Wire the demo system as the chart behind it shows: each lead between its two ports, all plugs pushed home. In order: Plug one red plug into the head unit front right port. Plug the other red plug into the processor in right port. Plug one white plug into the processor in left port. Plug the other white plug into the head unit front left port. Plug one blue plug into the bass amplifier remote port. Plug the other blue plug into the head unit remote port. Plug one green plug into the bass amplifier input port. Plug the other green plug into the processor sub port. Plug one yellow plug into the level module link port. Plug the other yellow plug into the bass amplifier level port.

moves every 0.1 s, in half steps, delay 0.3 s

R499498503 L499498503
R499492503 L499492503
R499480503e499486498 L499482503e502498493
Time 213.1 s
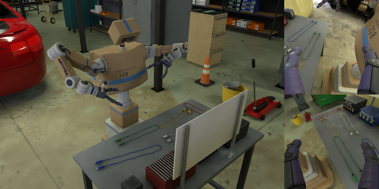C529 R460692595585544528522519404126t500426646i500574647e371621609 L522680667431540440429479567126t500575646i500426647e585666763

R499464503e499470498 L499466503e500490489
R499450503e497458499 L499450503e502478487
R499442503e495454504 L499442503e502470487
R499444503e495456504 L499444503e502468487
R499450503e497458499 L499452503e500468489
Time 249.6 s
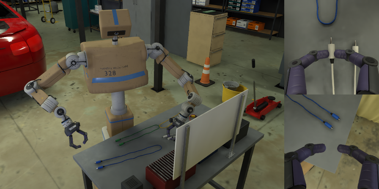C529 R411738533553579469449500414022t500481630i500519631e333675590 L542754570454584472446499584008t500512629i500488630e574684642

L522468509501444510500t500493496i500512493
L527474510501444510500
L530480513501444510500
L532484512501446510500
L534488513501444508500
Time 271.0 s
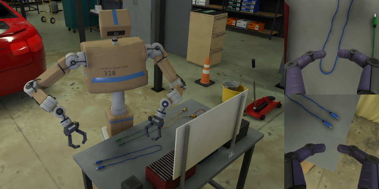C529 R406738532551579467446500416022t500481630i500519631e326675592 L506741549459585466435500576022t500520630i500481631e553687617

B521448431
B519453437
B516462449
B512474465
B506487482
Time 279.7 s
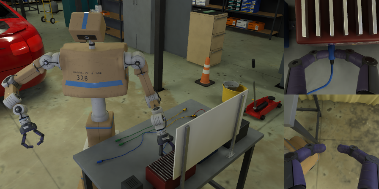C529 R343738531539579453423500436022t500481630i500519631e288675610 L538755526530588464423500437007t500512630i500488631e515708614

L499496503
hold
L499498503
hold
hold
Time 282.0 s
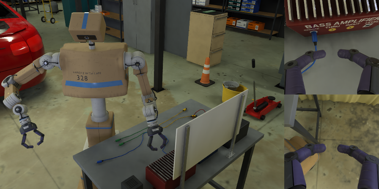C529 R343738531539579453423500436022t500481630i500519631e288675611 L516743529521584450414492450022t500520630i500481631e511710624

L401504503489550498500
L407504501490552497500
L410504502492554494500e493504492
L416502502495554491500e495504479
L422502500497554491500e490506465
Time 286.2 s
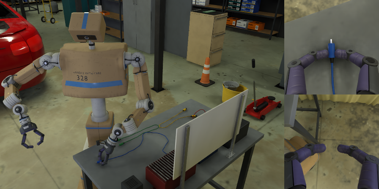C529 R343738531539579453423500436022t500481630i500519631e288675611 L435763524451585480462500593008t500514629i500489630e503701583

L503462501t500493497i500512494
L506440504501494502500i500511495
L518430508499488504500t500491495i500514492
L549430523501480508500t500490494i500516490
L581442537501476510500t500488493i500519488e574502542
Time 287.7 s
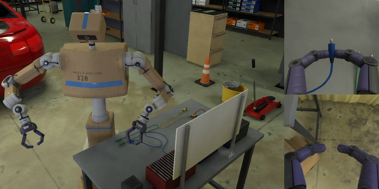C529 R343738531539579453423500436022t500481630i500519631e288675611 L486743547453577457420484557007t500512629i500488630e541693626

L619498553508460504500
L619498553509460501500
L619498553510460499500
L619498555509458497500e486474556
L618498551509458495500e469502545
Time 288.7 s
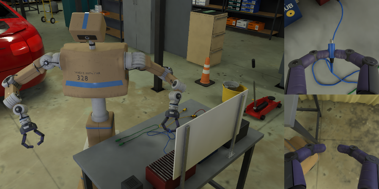C529 R343738531539579453423500436022t500481630i500519631e288675610 L547743573488584447403480490007t500512629i500488630e538680660

L621498554505462485500e492508501
L621500554505464485500e496510495
L623504554505464485500e500512487
L623510552504466486500e503516480
L608522542502470487500
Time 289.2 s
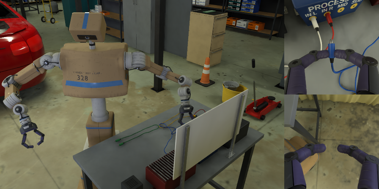C529 R344738531539579453423500436022t500481630i500519631e288675610 L578743586513586451409490459007t500512629i500488630e536681662

L592536533502474489500
L562546518503480490500
L531546504502488493500
L510530499
L502510499
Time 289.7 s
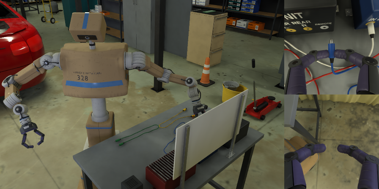C529 R344738531539579453423500436022t500481630i500519631e288675610 L604750595531585458421499438007t500512629i500488630e538684656

Lt500485490i500524482
Lt500489493i500519487
Lt500492496i500514492
Lt500493496i500513492
L498498501
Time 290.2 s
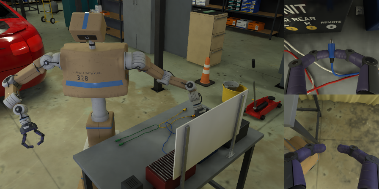C529 R344738531539579453423500436022t500481630i500519631e288675610 L605754595534585459423500437007t500512629i500488630e537686654

L496498499
L496496499
hold
hold
hold
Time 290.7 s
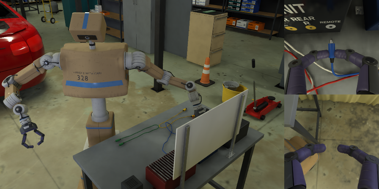C529 R344738531539579453423500436022t500481630i500519631e288675610 L605754595534585459423500437007t500513630i500489630e537686654

L509500490506498504500
L519502481510496509500
L522500477t500492495i500514491
L515498484t500492496i500513492
L509496490502500499500
L506494494
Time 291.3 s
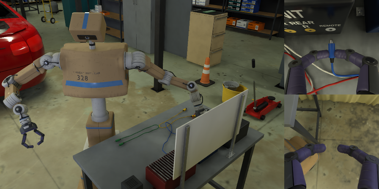C529 R344738531539579453423500436022t500481630i500519631e288675610 L607755592531588463424500435007t500513630i500489630e542684649

L506496494
L504496494
L504496494
Lt500491495i500516491
Lt500489493i500518488
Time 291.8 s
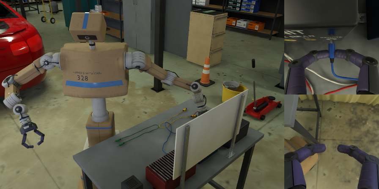C529 R344738531539579453423500436022t500481630i500519631e288675610 L610755590531588464424501435007t500513630i500489630e545683646

Lt500487492i500520486
Lt500485490i500524483
L506496494t500484489i500526481
L509494490
L512492485
L515492482
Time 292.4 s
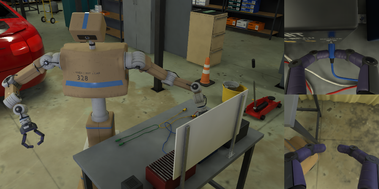C529 R344738531539579453423500436022t500481630i500519631e288675610 L610755589531588464424501435007t500512630i500489630e545683645

hold
hold
L503496497
L497498503
L496498506
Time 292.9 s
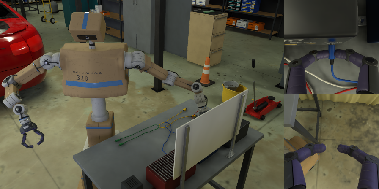C529 R343738531539579453423500436022t500481630i500519631e288675610 L611755588531588465424501435007t500513630i500489630e546683643

hold
Lt500486491i500522485
Lt500489493i500518488
Lt500492495i500514492
Lt500497499i500505498
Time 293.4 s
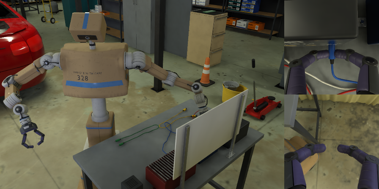C529 R344738531539579453423500436022t500481630i500519631e288675610 L611755588531588464424501435007t500513630i500489630e546683644

Lt500501500i500499500
Lt500503500i500497500
L495492504t500505500i500495500
L492474507t500507499i500493499
L484452508498502501500t500504500
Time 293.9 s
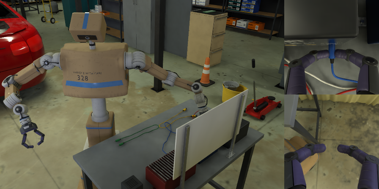C529 R344738531539579453423500436022t500481630i500519631e288675610 L611755588531588464424501435010t500514630i500487631e545683644

L454442491494512500500i500497500
L425446469490522501500t500499500
L406462451487530500500
L398478439485536499500e472518516
L395488431483540500500
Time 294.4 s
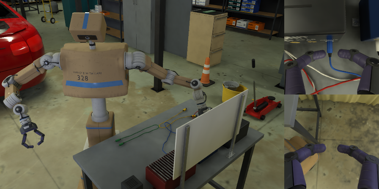C529 R344738531539579453423500436022t500481630i500519631e288675610 L605746587529587460420499439023t500520630i500481630e542683650

L394494429481542500500
L399496430482544498500
L401498429482546498500
L401498429484546497500
L401496429485546495500
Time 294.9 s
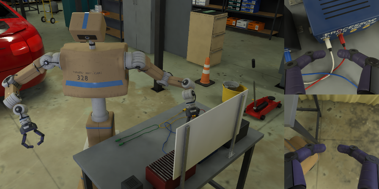C529 R344738531539579453423500436022t500481630i500519631e288675610 L579742570515581443405495468022t500519630i500481631e535689652

L401496431487546494500
L400496434487548494500
L398496441489548493500
L394496446493548492500
L389496457495548493500
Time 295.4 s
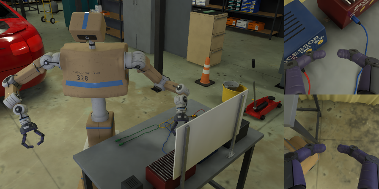C529 R344738531539579453423500436022t500481630i500519631e288675610 L553741552493573432400498507022t500519630i500481631e533694646

L389496467498546494500
L384496480500546494500
L381494489502546493500e523494456
L380494498504546494500e528490454
L377496508505546496500e532484446
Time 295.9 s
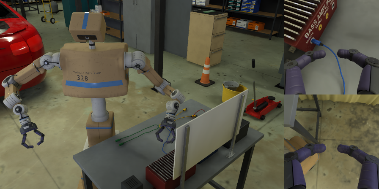C529 R343738531539579453423500436022t500481630i500519631e288675610 L525741540471572437412505547022t500519630i500481631e535697635

L380496515506544498500e525484440
L378496522508544499500e518486430
L375494523508542499500e511488418
L375494523508540499500e503488406
L385496522508536499500e491494408
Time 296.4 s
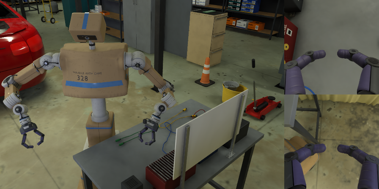C529 R343738531539579453423500436022t500481630i500519631e288675610 L493741541453576455437507578022t500519630i500481631e541694622

L397496522509532501500e476500415
L419496518507522502500e473502435
L439496513503512501500e479502454
L467496508e489500474
L489496504501502502500
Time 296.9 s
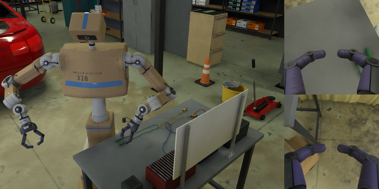C529 R343738531539579453423500436022t500481630i500519631e288675610 L463740547443579477465501594022t500519630i500481631e537693601

hold
hold
hold
hold
L503498503
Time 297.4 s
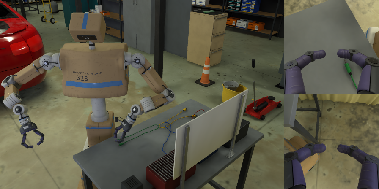C529 R343738531539579453423500436022t500481630i500519631e288675611 L457740548441579480468500595022t500519630i500481631e536693598

hold
hold
L501498504
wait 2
B500499503
B499495516
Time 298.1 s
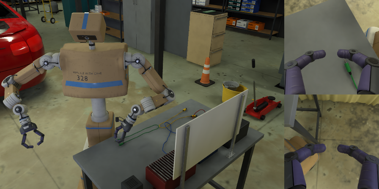C529 R343738531539579453423500436022t500481630i500519631e288675611 L457740548441578480468500595022t500519630i500481631e537693598

B497491533
L499498503 B495487550
B494484562
B494483568
B494483569
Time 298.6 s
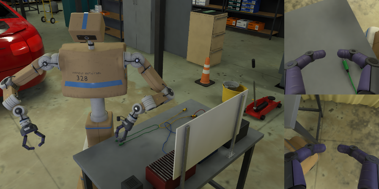C529 R349738525543579456429500430022t500481630i500519631e287675600 L460740553443578475460500592022t500519630i500481631e535693609

B494484564
B495487553
B497490539
B498495520
hold
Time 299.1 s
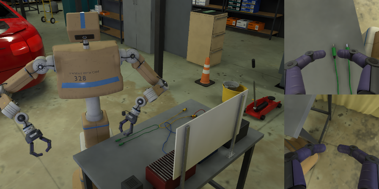C529 R365738514552579467447500415022t500481630i500519631e288675573 L467740566450578463440500580022t500519630i500481631e528693638

hold
hold
hold
L495516498
L490534491
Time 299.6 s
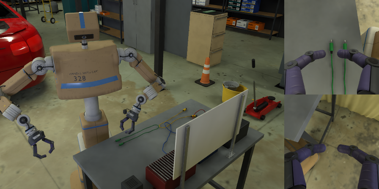C529 R368738513553579469450500414022t500481630i500519631e288675569 L468740568452578461438500578022t500519630i500481631e526693642

L486550486500502500500
L484554485
L485556486
L488554489499500498500
L492544494
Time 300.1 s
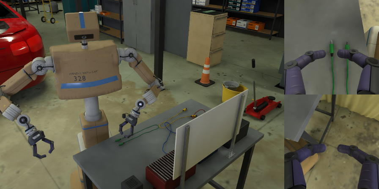C529 R367738513553579469450500414022t500481630i500519631e288675569 L466750565451578462439500579022t500519630i500481631e521697641

L497534499
L503522497500500500500
L505512496
L505508496
L504510499
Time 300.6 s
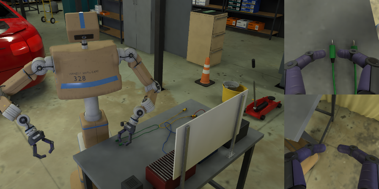C529 R367738513553579469450500414022t500481630i500519631e288675569 L464761563451579462439500579022t500519630i500481631e516700641

hold
L503502501
hold
hold
hold
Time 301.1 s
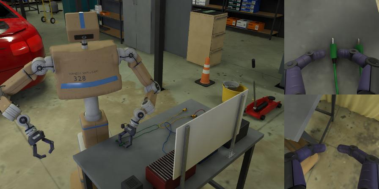C529 R367738513553579469450500414022t500481630i500519631e288675569 L464763562451579462439500579021t500519630i500481630e516701640

hold
Lt500496501i500505501
Li500505500
Lt500496500
Lt500497500i500505500
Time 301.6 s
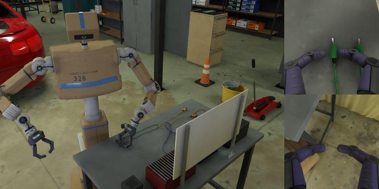C529 R367738513553579469450500414022t500481630i500519631e288675569 L464763562451579462439500579020t500518630i500482630e516701640

Li500505500
Lt500500501i500502500
Lt500498498i500506496
Lt500491494i500516490
Lt500485490i500523483
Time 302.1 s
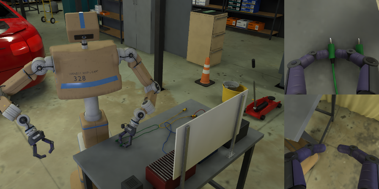C529 R367738513553579469450500414022t500481630i500519631e288675569 L465763562451579462439500579010t500514630i500487631e516701640

Lt500488492i500520486
L501492502t500490495i500517491
L501478502t500493497i500511494
L501462502500496500500
L503448501500486500500
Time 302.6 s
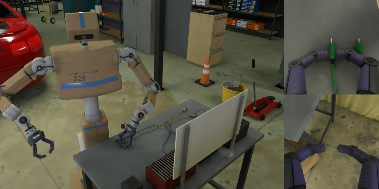C529 R367738513553579469450500414022t500481630i500519631e288675569 L465763562451579462439500579008t500513629i500489630e516701640

L507438495500476500500
L521440482500466500500i500512493
L535448468500456500500t500491495i500515491
L548460457498450501500t500493496i500512493
L555470451498448501500
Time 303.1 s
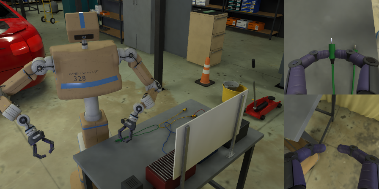C529 R367738513553579469450500414022t500481630i500519631e288675569 L467750560458579455427500569008t500513629i500489630e518699641

L555482451500446500500
L552488450500446500500t500491495i500515491
L550492450500446500500t500489494i500517489
L552494450499446498500t500488493i500520487
L553496451499446498500t500486491i500522484e460518478
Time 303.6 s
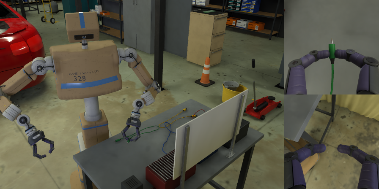C529 R367738513553579469450500414022t500481630i500519631e288675569 L480744547482579441404499529008t500513629i500489630e516700639

L551498452499446498500t500485490i500524482
L551502452499446498500
L554504449499444498500t500483489i500526481e490494453
L558508448499446498500
L557514446499448498500
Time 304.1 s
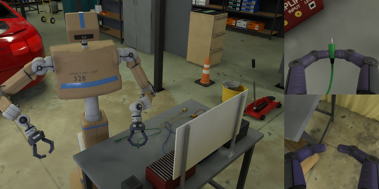C529 R367738513553579469450500414022t500481630i500519631e288675569 L494744533511579440402499482008t500513629i500489630e508703631

L554522449499452498500e487476428
L544532457499460498500e475480437
L529538475499474496500e473488454
L517534488497486497500e475494473
L508522497
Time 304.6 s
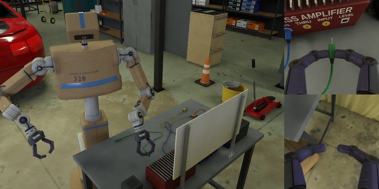C529 R367738513553579469450500414022t500481630i500519631e288675569 L509750520535580451419500442007t500513629i500489631e504699615

L501506502499498498500
Lt500486491i500524483
Lt500489494i500519488
Lt500493496i500514492
hold
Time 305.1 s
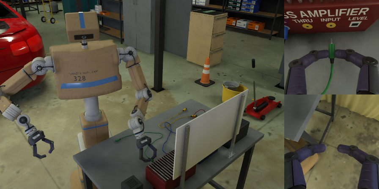C529 R367738513553579469450500414022t500481630i500519631e288675569 L511755518540579453423500436007t500513630i500489631e501698612

L503496503
hold
L501498504
L501498504
hold
hold
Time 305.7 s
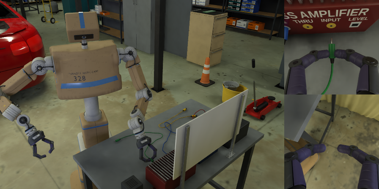C529 R367738513553579469450500414022t500481630i500519631e288675569 L511754518540579453423500436007t500513630i500489631e501698612

L508496493501500502500
L519496481503500503500
L520496478504500505500
L515498484t500491495i500515490
L511496490t500492496i500514491
L511496494
L509498495
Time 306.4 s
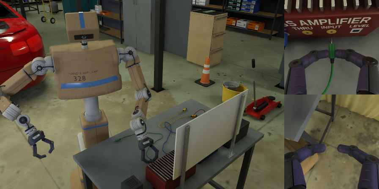C529 R367738513553579469450500414022t500481630i500519631e288675569 L514754514538581454423500436007t500513630i500489631e499696608

L509498495
hold
L504496501
Lt500490494i500517489
L503496501t500488493i500519487
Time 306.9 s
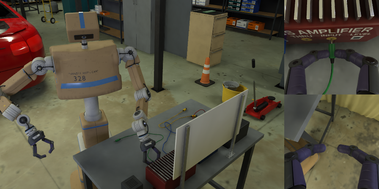C529 R367738513553579469450500414022t500481630i500519631e288675569 L516755512538581454423500436007t500513630i500489631e499695606

Lt500486492i500522484
L504496499t500484490i500525481
L509496495t500483489i500526479
L512494492
L511494490
L513494489
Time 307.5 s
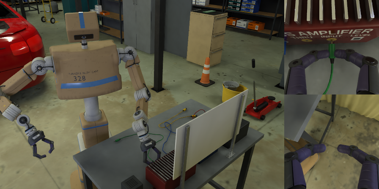C529 R367738513553579469450500414022t500481630i500519631e288675569 L516754512538581454423500436007t500513630i500489631e499695605

L514494486
L515494488
hold
L504496501
L498498507
